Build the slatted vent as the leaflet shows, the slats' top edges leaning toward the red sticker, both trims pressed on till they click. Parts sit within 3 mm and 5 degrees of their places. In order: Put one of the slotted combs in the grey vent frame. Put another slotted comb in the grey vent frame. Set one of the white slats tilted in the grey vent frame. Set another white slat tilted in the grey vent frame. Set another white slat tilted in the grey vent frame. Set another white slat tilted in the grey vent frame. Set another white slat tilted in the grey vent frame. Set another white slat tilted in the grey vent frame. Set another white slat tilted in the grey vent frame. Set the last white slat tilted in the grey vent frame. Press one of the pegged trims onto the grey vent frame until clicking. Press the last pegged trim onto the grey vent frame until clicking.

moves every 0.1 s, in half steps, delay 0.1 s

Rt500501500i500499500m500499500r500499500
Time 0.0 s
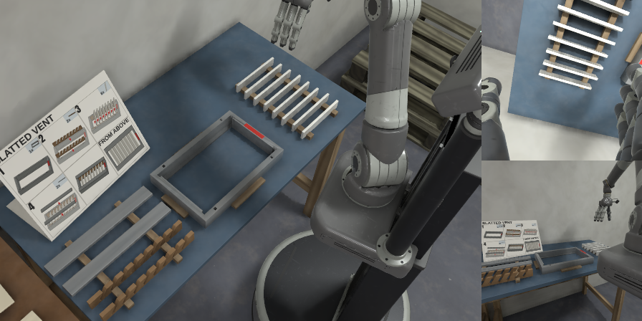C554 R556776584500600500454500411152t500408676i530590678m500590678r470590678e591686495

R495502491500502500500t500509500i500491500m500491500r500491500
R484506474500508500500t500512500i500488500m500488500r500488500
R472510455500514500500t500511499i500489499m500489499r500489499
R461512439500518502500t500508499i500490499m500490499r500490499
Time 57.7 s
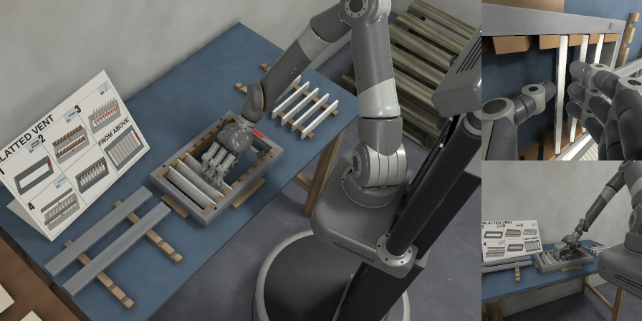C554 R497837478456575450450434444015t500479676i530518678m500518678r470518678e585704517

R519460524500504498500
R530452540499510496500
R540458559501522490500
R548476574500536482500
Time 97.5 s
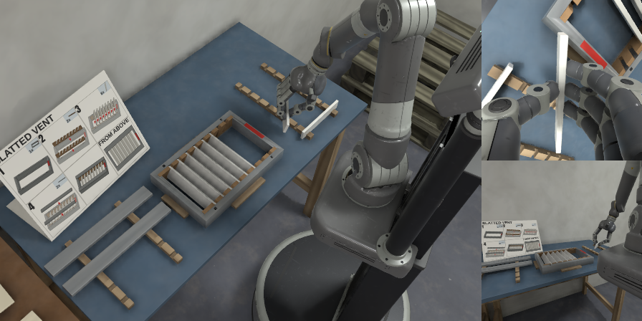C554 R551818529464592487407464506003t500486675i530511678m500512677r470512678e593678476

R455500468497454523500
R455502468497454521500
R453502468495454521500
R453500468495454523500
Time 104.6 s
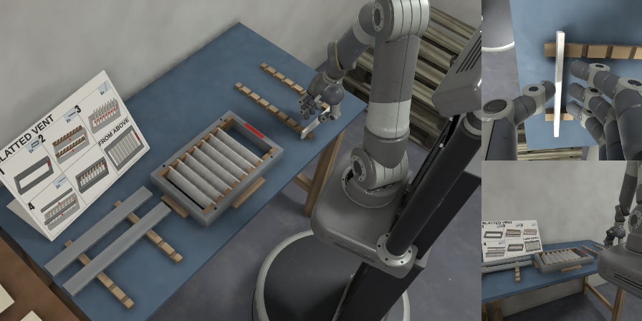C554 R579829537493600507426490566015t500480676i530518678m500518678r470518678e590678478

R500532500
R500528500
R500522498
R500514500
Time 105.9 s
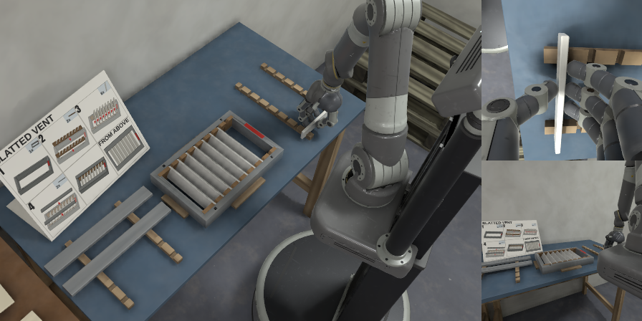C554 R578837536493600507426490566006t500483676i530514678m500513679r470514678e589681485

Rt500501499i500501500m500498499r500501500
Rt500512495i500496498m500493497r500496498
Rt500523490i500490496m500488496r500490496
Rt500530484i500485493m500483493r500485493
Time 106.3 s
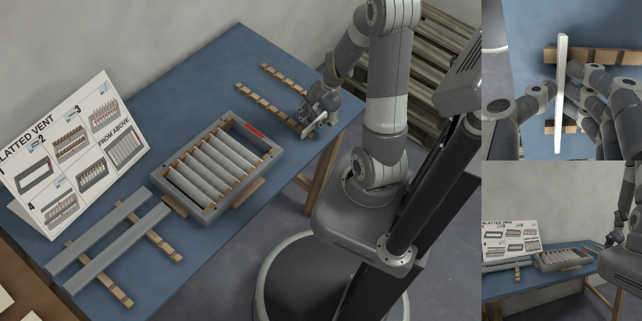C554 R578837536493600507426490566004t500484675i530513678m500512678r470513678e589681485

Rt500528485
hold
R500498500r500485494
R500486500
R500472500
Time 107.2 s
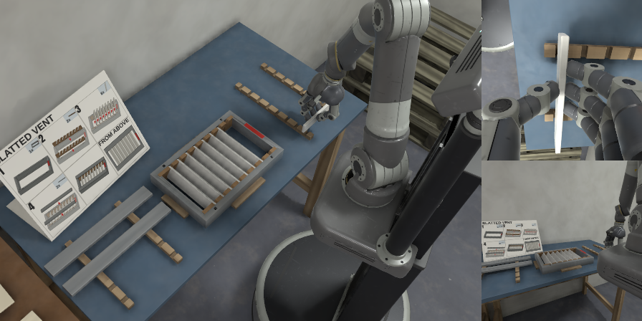C554 R578824536491599507424489564003t500486675i530512677m500512678r470512678e593676471

R462464485496462519500
R455488482497456521500
R453500482497454521500
R453500482497454523500
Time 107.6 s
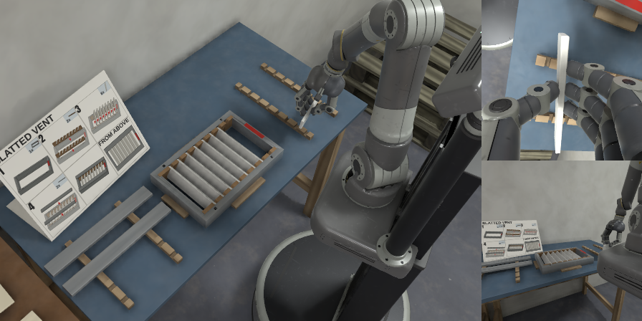C554 R569818532477597500410479539003t500486675i530512677m500512678r470512678e595675469

R455500482495454523500
R455502482495454523500
R453502484497454523500
R453500482497454523500
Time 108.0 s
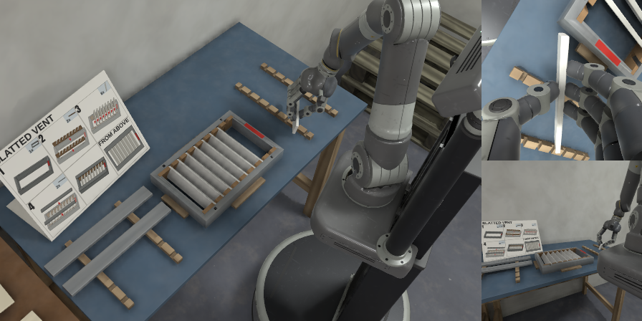C554 R558818528463592487407464506003t500486675i530512677m500512678r470512678e594678477

R453500482497454523500
R451502482497454523500
R451500482497456523500
R453500482497456521500
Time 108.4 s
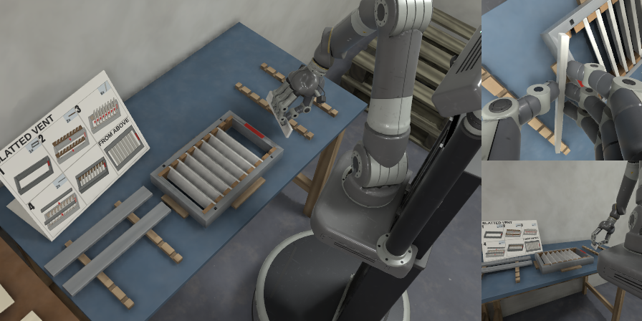C554 R547818523456585470418449475003t500486675i530512677m500512678r470512678e593681487

R453500482497454521500
R451502484497454521500
R458510486496460519500
R466520486496468517500
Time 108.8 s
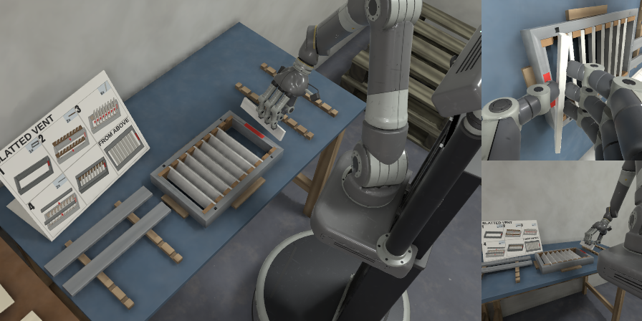C554 R536818519458577453440437451003t500486675i530512677m500512678r470512678e591688498

R481528492497482510500
R494532497
R498522498
R500512500502500500500
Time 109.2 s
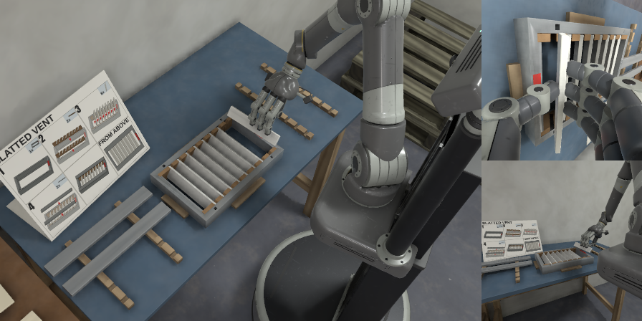C554 R533824518459574446450433446003t500486675i530512677m500512678r470512678e589693505

hold
hold
hold
R497506496
R495514493502500502500
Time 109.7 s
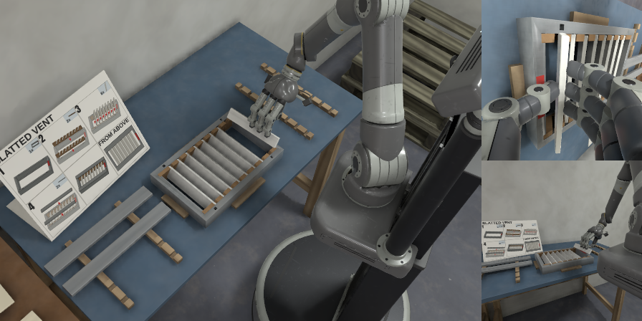C554 R533825518459574447450433445003t500486675i530512677m500512678r470512678e589693505

R495516493
R495512495
R494508499500502498500
R492506501
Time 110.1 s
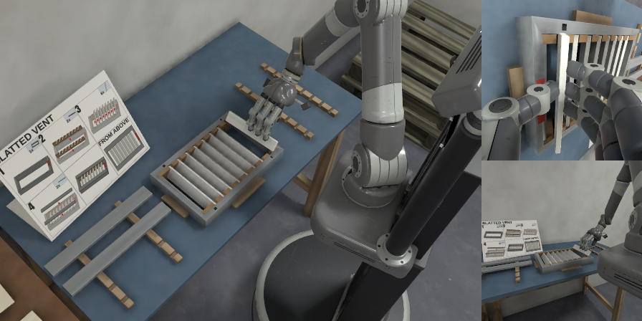C554 R531828516459574448450433445003t500486675i530512677m500512678r470512678e588694507

R494506501500502500500
R498506498502502502500
R502506498503502504500
R502506498504502503500
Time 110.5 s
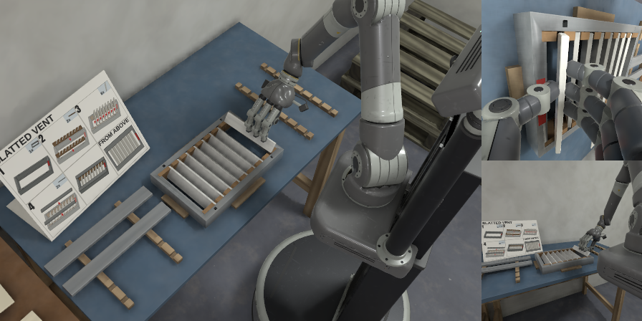C554 R530830516458575449450434445003t500486675i530512677m500512678r470512678e588695507

R502506498r500484493e517502506
R502504498502500502500e521502507
R502502498
hold
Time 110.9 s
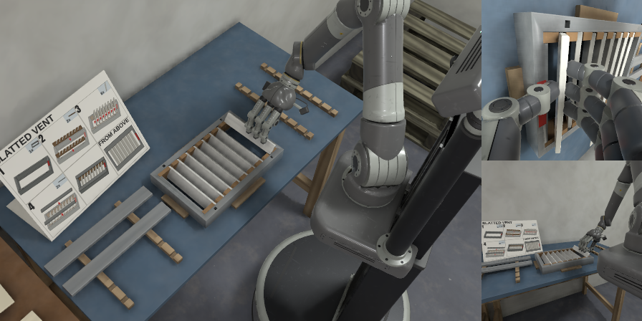C554 R531830516456575450451434444003t500486675i530512677m500512678r470512678e591695508

hold
hold
Rt500514494i500492497m500491497r500492497
Rt500499500i500499500m500499500r500499500
Rt500498500i500501500m500501500r500501500
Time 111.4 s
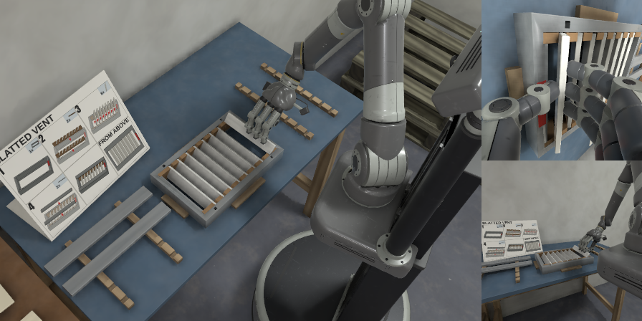C554 R530830516456575451451434444003t500486675i530513677m500512678r470512678e591694508

Rt500497500i500502500m500502500r500502500
Rt500496500i500503499m500503499r500503499
Rr500503499
Rt500495501i500502500m500502500
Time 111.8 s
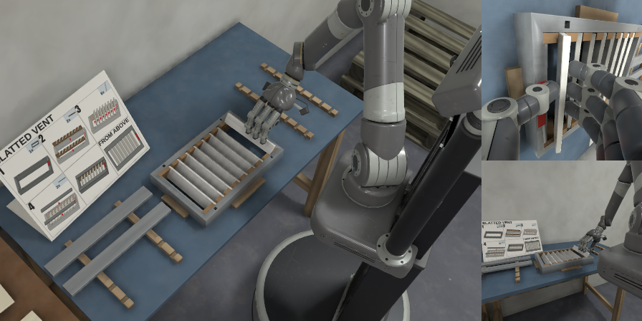C554 R530830516456575451451434444007t500485674i530516677m500516678r470516678e591694508

Rt500494501i500501500m500501500
R500500502t500493501
Rt500493502
Rt500493502
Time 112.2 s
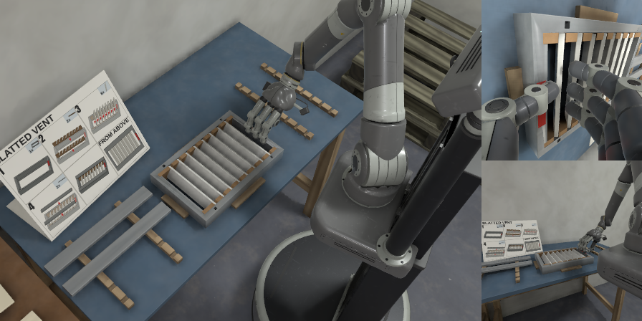C554 R530830516456575451451434444010t500483674i530517677m500517678r470517677e591694508

hold
Rt500493503
Rt500492503
hold
Rt500492503
hold
R505494505t500481503i500509501m500510500r500509501
R512480511t500469502i500518501m500519500r500518501
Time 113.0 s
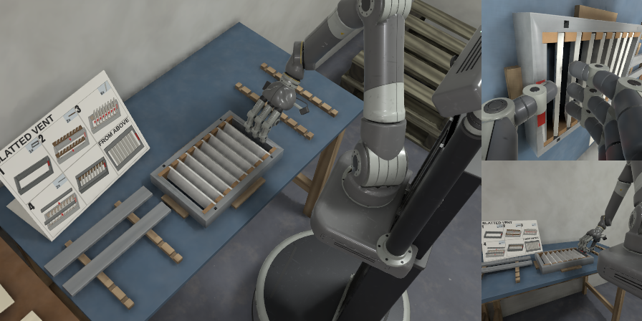C554 R531829516456575451451434444016t500479675i530519677m500518678r470519678e592694507

R505464507500504498500t500467501r500517501
R487454496499512494500t500471499i500511500r500511500
R456462472501522490500t500490499
R422482444502530484500t500507500
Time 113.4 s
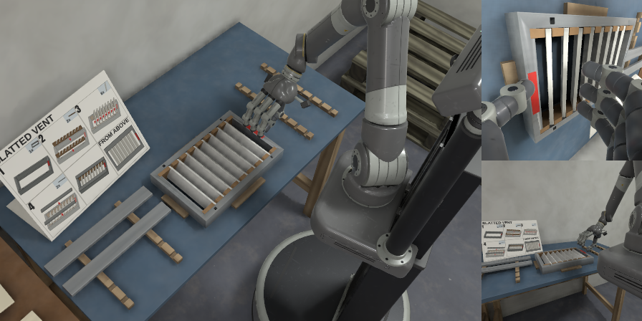C554 R529822516455576454445435447063t500449676i530535678m500535678r470535678e592690501

R403496426502536482500t500513500i500501500r500501500
R397500421502538482500t500512500
R401500423502538482500
R407500428502536482500
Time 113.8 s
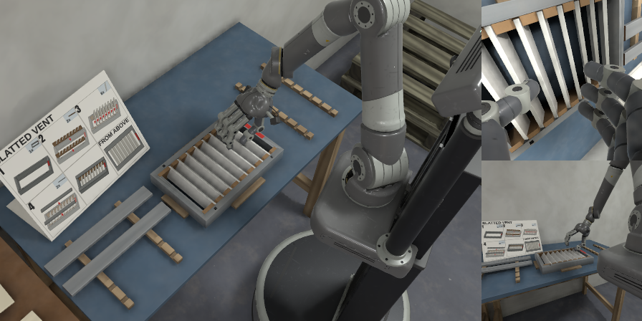C554 R505821498456584468421447468052t500460676i530536678m500536678r470536678e580682484

R414500433502532484500
R424500442502528488500
R431500449503526490500
R433498453501524490500
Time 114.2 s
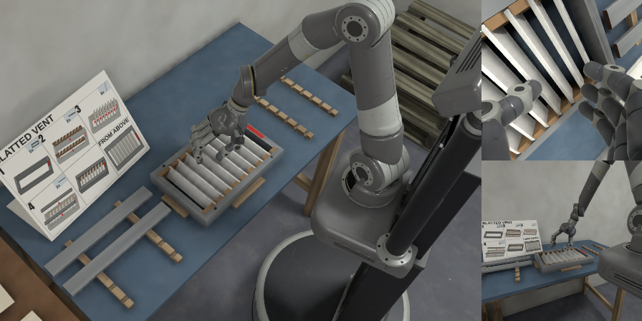C554 R488821485460589479411457487051t500461676i530536678m500536678r470536678e570682475

R435500452500522488500
R437500452502522488500e457508463
R437500452503524490500e459510467
R435500452501524490500e455514468
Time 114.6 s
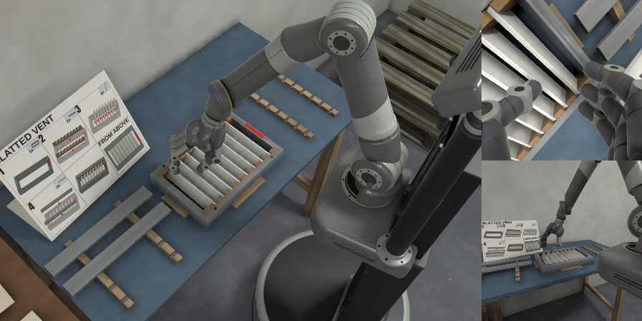C554 R473822475466593486406466503051t500461676i530536678m500536678r470536678e560684467

R433500451500524488500e451518464
R431500449502526488500e449520463
R424500444502530486500e443528463
R417502437502532484500e433538465
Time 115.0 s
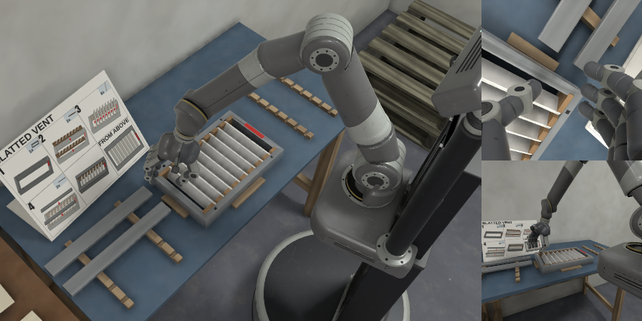C554 R460822465472596491405474519051t500462676i530536678m500536678r470536678e552687461

R408504432502534484500e425548454
R404502430502536484500
R406502430502534484500
R415502437502530486500
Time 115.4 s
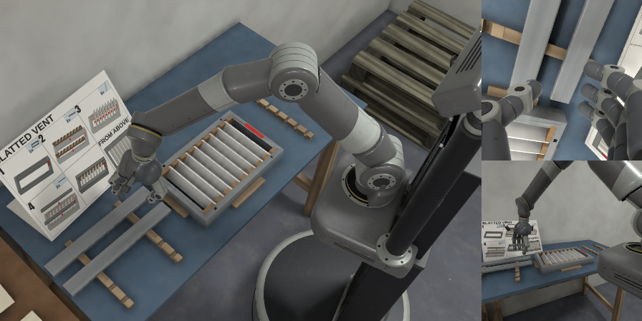C554 R437822448487599499412489546051t500462676i530536678m500536678r470536678e530702448

R422502444502528488500
R431504449501524490500
R438512456501522490500
R447520463501518492500
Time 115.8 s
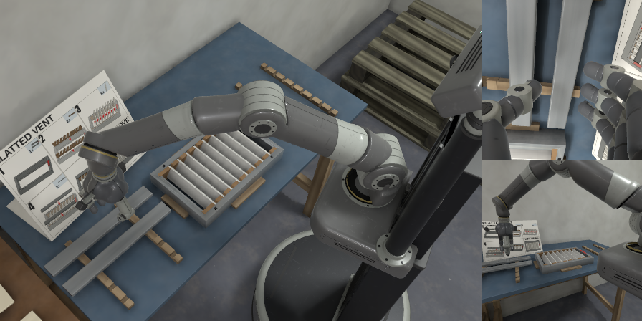C554 R421824436497600501423497563051t500462676i530536678m500536678r470536678e516721439

R467528476499510496500
R487530492
R498520502
R500512502500500502500
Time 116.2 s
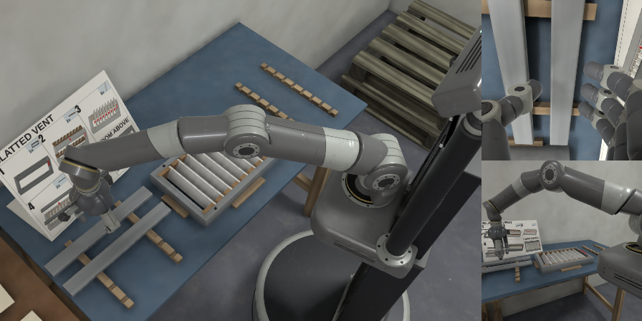C554 R417830433500600502425499567051t500462676i530536678m500536678r470536678e512731437

hold
hold
hold
hold
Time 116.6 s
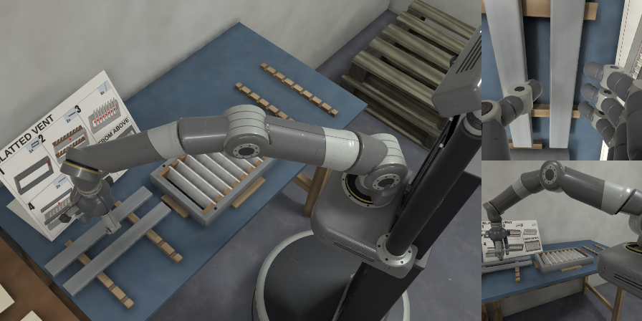C554 R417830433499600502426498567051t500462676i530536678m500536678r470536678e512731437

R498510502
R498520502
R498528502
R498532502
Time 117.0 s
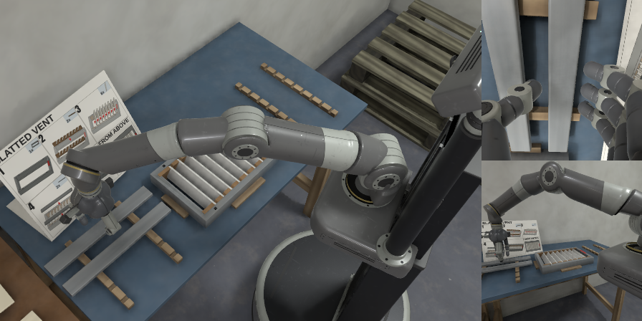C554 R417833434499600502426498567051t500462676i530536678m500536678r470536678e511732437

R500528502
R500522500
R500512500498500502500
R500508500
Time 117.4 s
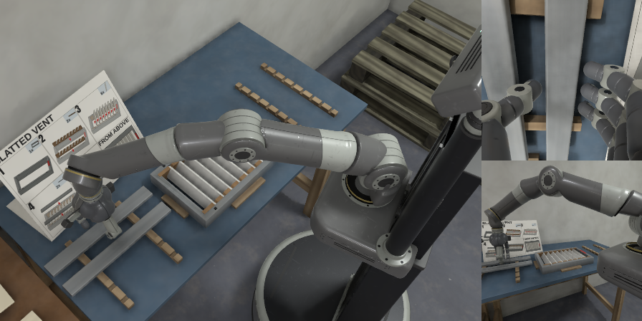C554 R417839434499600501426498567051t500462676i530536678m500536678r470536678e510735437

hold
hold
hold
Rt500505500i500495500m500495500r500495500
hold
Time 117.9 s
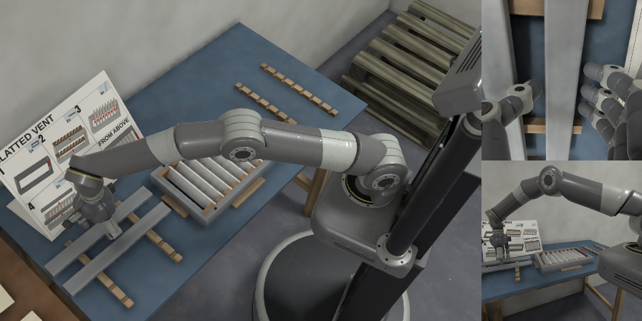C554 R416840434498600501426498567050t500462676i530535678m500535678r470535678e510735437

Rt500505500i500495500m500495500r500495500
Rt500505500i500495500m500495500r500495500
Rt500505500i500495500m500495500r500495500
Rt500501500i500499500m500499500r500499500
Rt500511496i500495498m500495498r500495498
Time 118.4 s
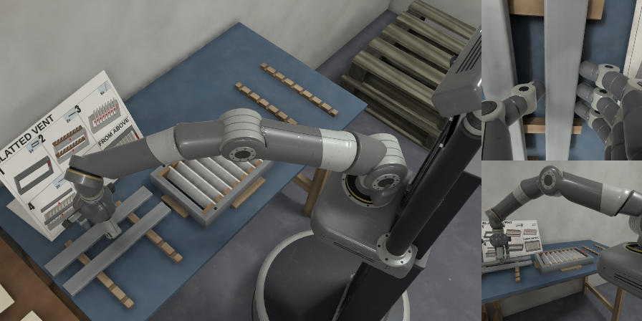C554 R416840434498600501426498567039t500467676i530530678m500530678r470529678e510735437

Rt500523492i500489496m500489496r500489496
Rt500531488i500484495m500484495r500484495
hold
Ri500484495r500484495
Rm500484495
R500492500
R500480500
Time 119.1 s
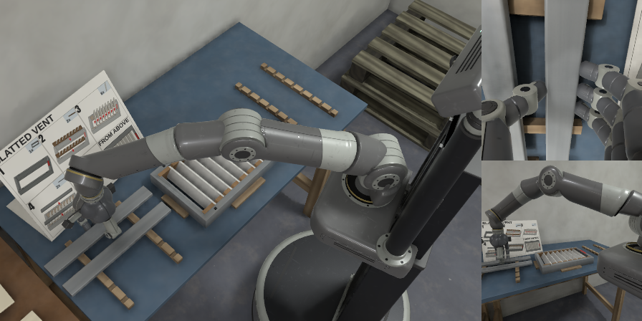C554 R416840434498600501426498567036t500469675i530529678m500529678r470529678e510735437

R502462500
R502444502
R512432516
R531430538
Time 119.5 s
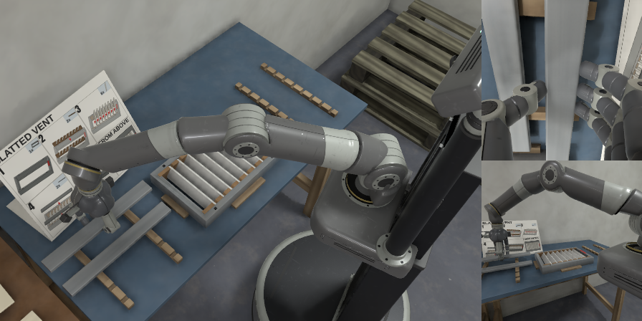C554 R418828435498600501426498567036t500469675i530529678m500529678r470529678e513728438

R551444564
R566470584
R573492593
R575498593
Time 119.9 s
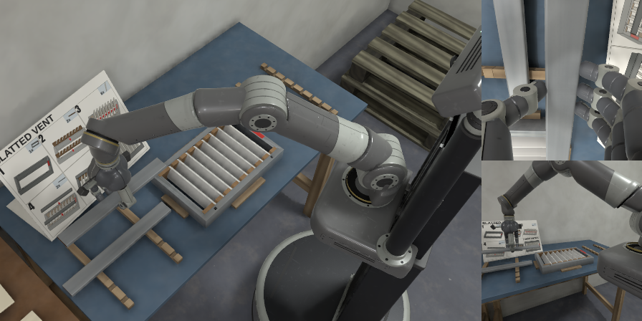C554 R431821452498600501426498567036t500469675i530529678m500529678r470529678e523711446

R577496593
R577496593
R575498595
R575498595
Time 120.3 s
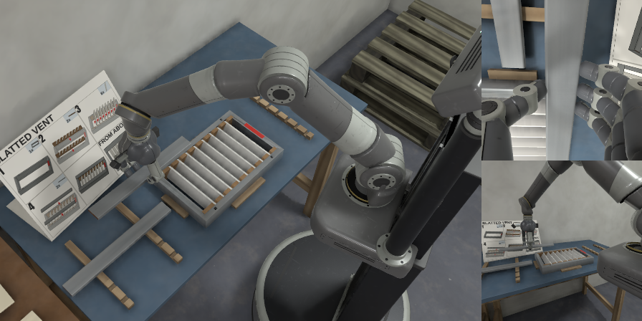C554 R448821473498600501426498567036t500469675i530529678m500529678r470529678e533700455

R575496593
R577496593
R575496595
R575496595
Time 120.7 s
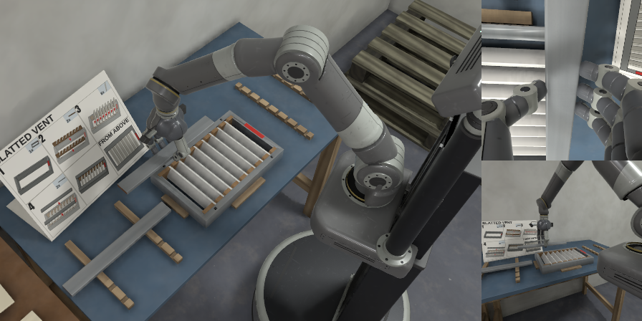C554 R465820494498600501425498567036t500469675i530529678m500529678r470529678e542694463

R570504585
R558514571
R539524549
R517530522
